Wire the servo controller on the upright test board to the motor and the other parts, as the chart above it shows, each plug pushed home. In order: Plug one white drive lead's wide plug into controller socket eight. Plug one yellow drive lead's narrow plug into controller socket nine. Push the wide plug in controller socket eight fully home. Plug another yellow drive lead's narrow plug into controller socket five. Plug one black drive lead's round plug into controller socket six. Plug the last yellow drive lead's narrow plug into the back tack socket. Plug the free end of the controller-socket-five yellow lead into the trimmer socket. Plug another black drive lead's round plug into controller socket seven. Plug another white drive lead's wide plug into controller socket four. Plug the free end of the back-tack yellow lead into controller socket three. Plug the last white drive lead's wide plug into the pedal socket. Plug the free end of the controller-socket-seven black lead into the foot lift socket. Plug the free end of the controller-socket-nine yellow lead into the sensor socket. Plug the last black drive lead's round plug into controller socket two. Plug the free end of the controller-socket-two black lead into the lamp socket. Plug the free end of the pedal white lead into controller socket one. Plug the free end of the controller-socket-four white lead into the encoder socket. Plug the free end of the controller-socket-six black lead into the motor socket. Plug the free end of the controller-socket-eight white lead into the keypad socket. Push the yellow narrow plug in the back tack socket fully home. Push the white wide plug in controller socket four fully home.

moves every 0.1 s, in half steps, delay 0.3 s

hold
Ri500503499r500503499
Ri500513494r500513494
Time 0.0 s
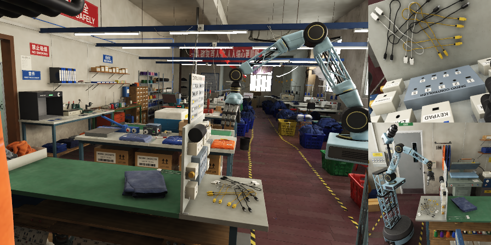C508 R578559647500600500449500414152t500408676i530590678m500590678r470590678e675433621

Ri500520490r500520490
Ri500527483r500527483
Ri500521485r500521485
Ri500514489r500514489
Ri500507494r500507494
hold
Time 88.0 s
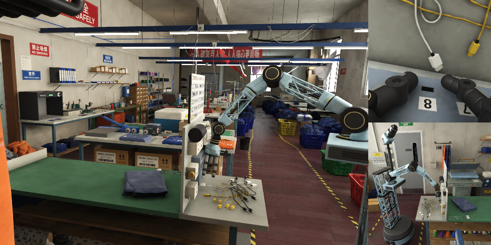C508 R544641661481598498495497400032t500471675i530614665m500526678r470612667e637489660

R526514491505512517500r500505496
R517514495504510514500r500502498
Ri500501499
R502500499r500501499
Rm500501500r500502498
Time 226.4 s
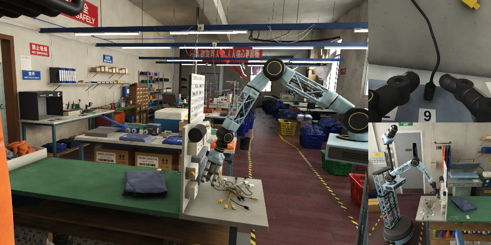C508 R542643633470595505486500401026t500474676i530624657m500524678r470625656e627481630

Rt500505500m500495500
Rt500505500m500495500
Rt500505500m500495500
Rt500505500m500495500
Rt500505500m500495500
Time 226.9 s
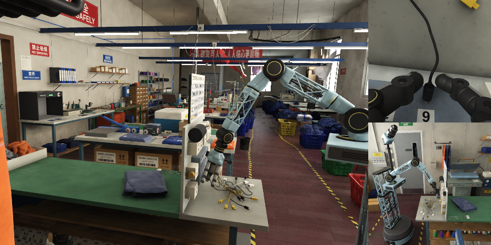C508 R542644633470595505486500401012t500481676i530624657m500516678r470625656e627481630

Rt500503499m500495498r500499501
Rt500509496i500495505m500485493r500494505
Rt500514494i500493506m500478490r500493506
Rt500514494i500493506m500479490r500493506
R497498499t500516493i500492506m500477489r500492506
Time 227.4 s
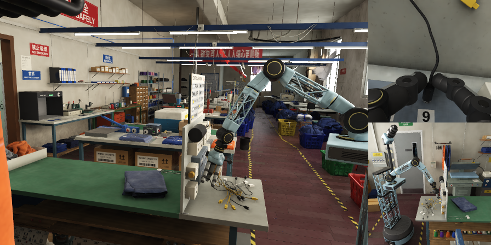C508 R542644633470595505486500401004t500485676i530624657m500512678r470625657e627481630

R496496500t500517492i500492506m500474487r500492506
R489496500t500519491i500492506m500471485r500492506
R486496502t500522489i500492505m500469482r500492505
R483498501i500493504m500468481r500492505
R480498500i500495503m500468482r500493504
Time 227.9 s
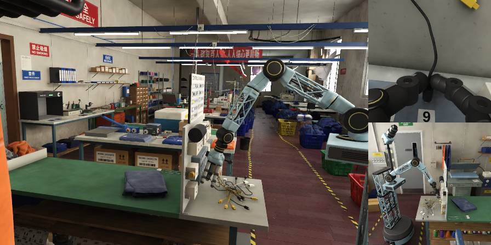C508 R542643633470595505486500401000t500486675i530614666m500509677r470614666e627481630

R478498501i500494503r500493504
R483498501i500494503
hold
Ri500495502r500497501
hold
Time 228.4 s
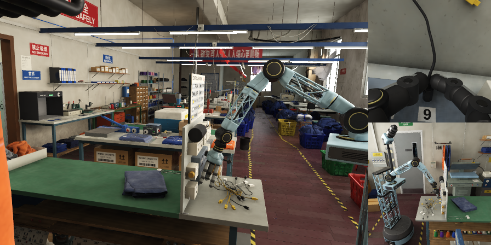C508 R540643634470595505486500401000t500487675i530602673m500509677r470601674e626482631

Ri500496502r500498501
R485496500r500497501
R487496499
R490496498t500521490m500469482
Rt500515493i500507496m500477488r500507496
Rt500503498i500517491m500495496r500517491
Rt500494500i500521487m500507500r500523487
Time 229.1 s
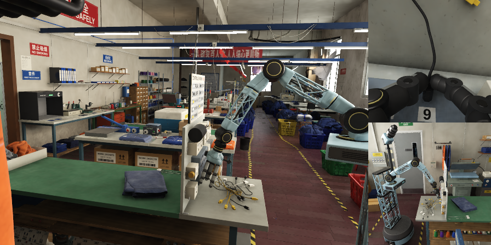C508 R540643634470595505485500401000t500487675i530595676m500509677r470595676e626482631

Rt500493501i500518488m500509501r500519487
Rt500493501i500514489m500509501r500514489
Rt500495501i500509492m500507501
R500500500m500502501
Rt500499500m500499500
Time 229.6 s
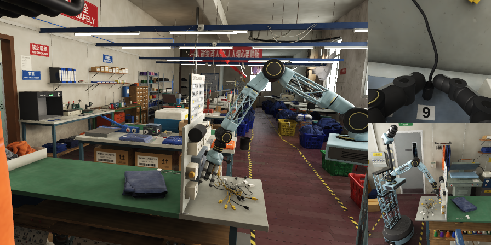C508 R539643633470595505486500401012t500481676i530618663m500516677r470618662e626482631

Rt500501500m500498500
Rt500502500i500501500
Rt500499500m500502500
R506498499t500498500m500503500
R514498498
R526492495
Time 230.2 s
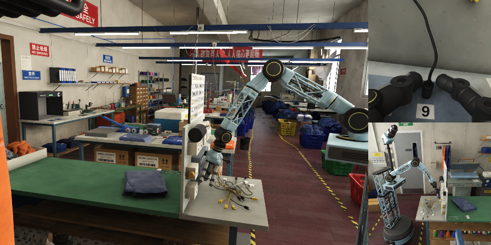C508 R539643633470595505486500401017t500479676i530626656m500519678r470624657e626482631

R537486490t500499500m500501500
R547472488t500495500m500504500
R559462490498502496500t500492500m500508500
R570450489498502490500t500490500m500510500
R575442491498502486500t500489500m500511500
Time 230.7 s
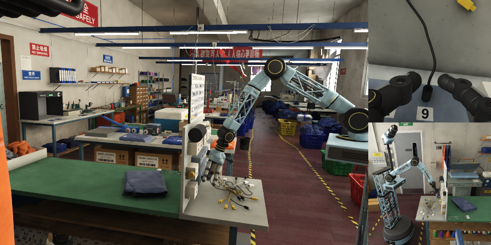C508 R545641632469595504486500401022t500476676i530625657m500522678r470624657e629475628

R577434492497502479500t500488500m500511500
R580428493496504476500t500488500m500512500
R581426495493504475500t500488500m500512500
R581426495493504475500t500488500m500512500
R580426493494504472500t500487500m500511500
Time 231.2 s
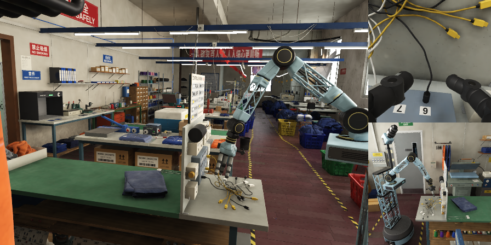C508 R565626629480598504484501401052t500462676i530625657m500537678r470624657e644459632

R578426494494504472500t500487500m500511500
R580426493492504473500t500487500m500511500
R579426496493504475500t500488500m500512500
R576430495493504475500t500488500m500512500
R569436494494504476500t500488499m500511499
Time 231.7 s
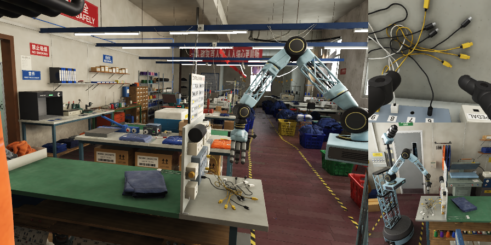C508 R587606628501600500481500402087t500444676i530625657m500554678r470624657e661447636

R553452496496504480500
R534468498496502486500m500504500
R515484500t500498500
R504494500498500495500
hold
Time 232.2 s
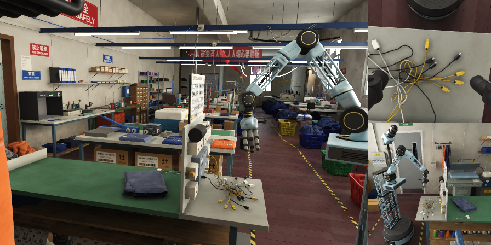C508 R605590627519598496477500403118t500429676i530625657m500570678r470624657e673439635

hold
R493512494501492502500t500503500m500499500
R486526489502482505500t500507500m500495500
R474548481502466510500t500510500m500492500
R464564477502452514500t500510500m500490500
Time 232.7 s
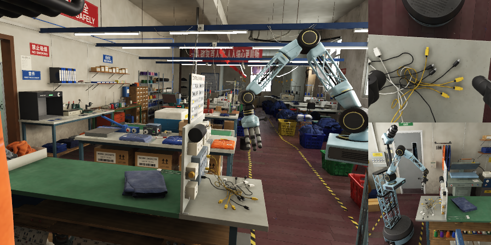C508 R606589627521598495478499402121t500427676i530625657m500571678r470624657e672440635

R459576470501444517500m500489500
R456580469502440519500t500505500m500489500
R456582469500440520500t500505500m500489500
R456580469495440519500t500506500m500489500
R454580470494438520500t500508500m500488500
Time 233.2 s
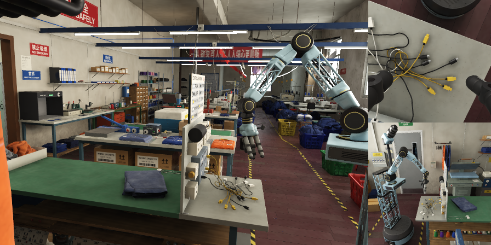C508 R598602622513599501511500401099t500438676i530625657m500560678r470624657e663446637

R453582473491438519500t500508500m500488500
R453582473490438517500t500508500m500488500
R454582474488440516500t500509500m500489500
R456578475487442515500t500511500m500489500
R455574478486446513500t500512500m500488500e467590560
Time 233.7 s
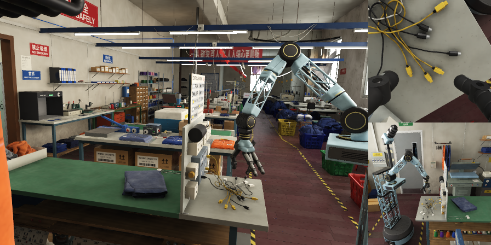C508 R584627612495600498567502426071t500447676i530625657m500541678r470624657e645464643

R458568479485450511500t500512500m500488500
R463562479487454510500t500512500m500495500
R467560484488458507500t500512500m500495500
R470560487489464505500t500512500
R475560489491472504500t500502499m500495499
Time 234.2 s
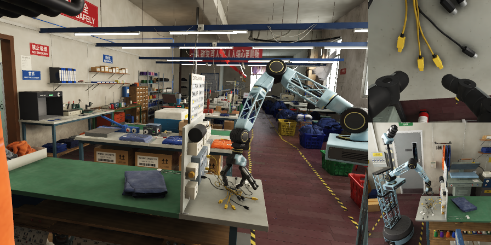C508 R573646605491598482595503468038t500462676i530625657m500524678r470624657e637490660

R486554493t500508497i500497502m500485495r500496504
R495544498497496503500t500503500i500500499m500501500r500501500
R500530500t500503501i500501499m500504501
R501518502t500502501
R500506500t500504499i500498502m500493498r500499501
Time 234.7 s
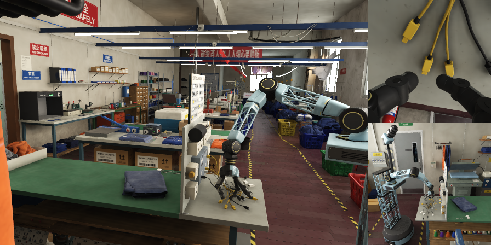C508 R567662602493596473600505492016t500474675i530623659m500513676r470623658e634511669

Rt500502500i500500501m500501500r500501499
R500500500r500501499
Ri500501499
hold
R496500500500498500500
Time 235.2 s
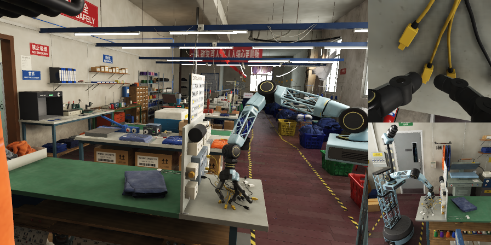C508 R567665602492596473600506492016t500478675i530624657m500517677r470624658e633513669

R492502501i500503497
R489504500499496498500r500502498
R491506500
R496508500
R498510501
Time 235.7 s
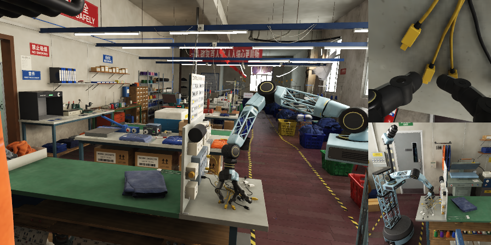C508 R566665602493596473600506493019t500478676i530622659m500520678r470623658e633514669

R500510500
R500510500
R504508498
R505506498
R508502499
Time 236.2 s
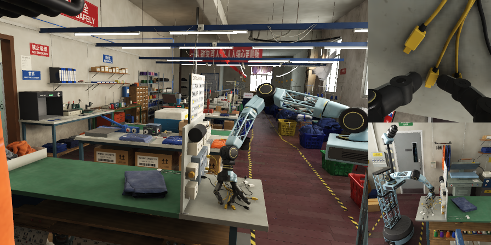C508 R565668602494596472600505494019t500478676i530622659m500520678r470623659e632517670

R510500498
hold
R499502498
R496504500
R498504501
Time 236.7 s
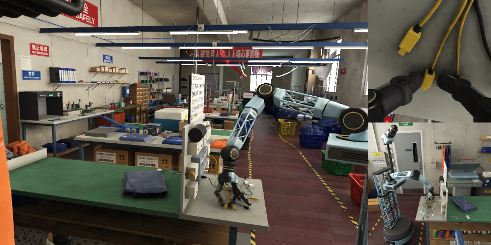C508 R566669602494596472600505494019t500478676i530622659m500520678r470623659e632517669

R500504500
R500504500
R500506500m500501501
R500508500
R500500500
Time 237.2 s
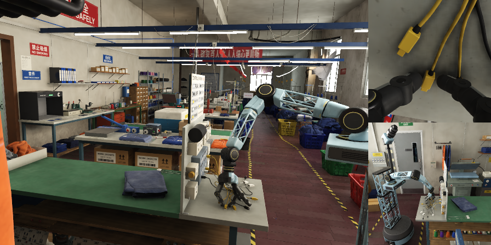C508 R566670602494596472600505494019t500478676i530622659m500520677r470623659e632518669

hold
hold
hold
Rm500502501
hold
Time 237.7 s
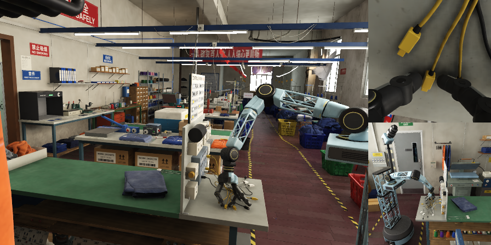C508 R566670602494596472600505494019t500478676i530622659m500520678r470623659e632518669

R500504500
R500510500
R500514500t500502500i500503498m500498500r500502498
Rt500505500m500496501
Rm500497501
R500512500t500505500m500497501
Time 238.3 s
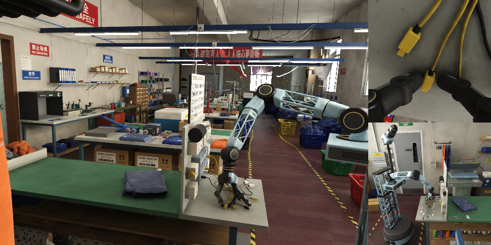C508 R566670602494596472600505494018t500478676i530623659m500519677r470623659e631518669

Rt500505500m500497501
Rt500501500
Rt500507497i500498502m500492497r500501498
Rt500515493i500494505m500480491r500498501
Rt500523489i500493506m500469484r500495504
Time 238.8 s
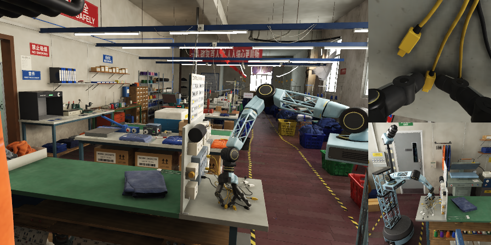C508 R566670602494596472600505494013t500481676i530625657m500517678r470622659e631518669

R504510500502500499500t500521490i500492506r500494505
R504510500i500492506r500495504
Ri500492506r500496503
R504506500i500492505
R504496500i500492505r500497502
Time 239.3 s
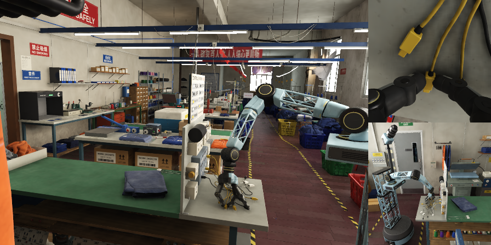C508 R565670602493596473600506495008t500483675i530615664m500514676r470612667e631517668

R502484499i500492505
R498470501i500492505
R501462502t500517493i500492505m500477489r500499501
R500458500t500511496i500492505m500485494r500497502
R500462500t500508497i500491504m500489496r500498501
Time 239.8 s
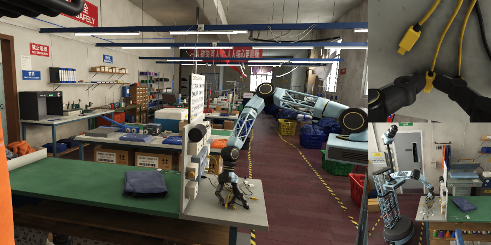C508 R566667602494596473600505494008t500483675i530606671m500514676r470608670e632515668

R500478500i500495502
Rt500509497i500497501r500502498
hold
hold
hold
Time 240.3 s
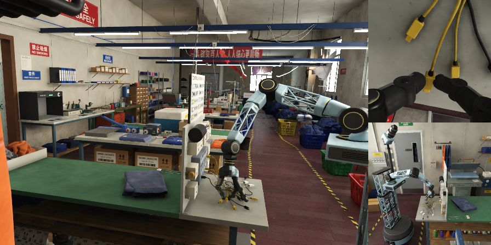C508 R566660602493596473600505495009t500482675i530595676m500515677r470602674e634510669

R500490500
R500476500
R500456500
R501442502
R502438505499502498500
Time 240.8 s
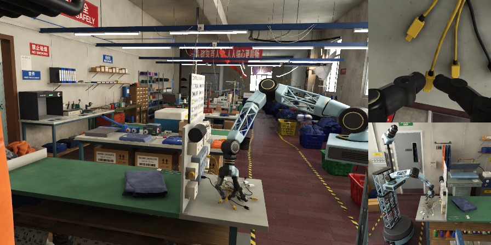C508 R566659602494596473600505494009t500482675i530595676m500515677r470601674e634510669

R505442515499506498500t500510496i500499500m500486494r500507496
R512456538498516501500t500512495m500483493
R518472562498528501500t500511495m500484493
R527488586498536501500t500510496m500486494r500503498
R531498600498542501500t500512495m500483493
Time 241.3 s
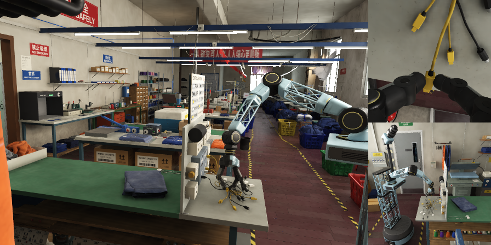C508 R566644604493596474599505491009t500482675i530595676m500515677r470603673e640500671

R531502605498546501500t500514494m500479491
R532502604498546501500t500516493m500476489
R530502603498544501500t500519492m500473487
R528502604500544500500t500521491m500471485
R524502605500546500500
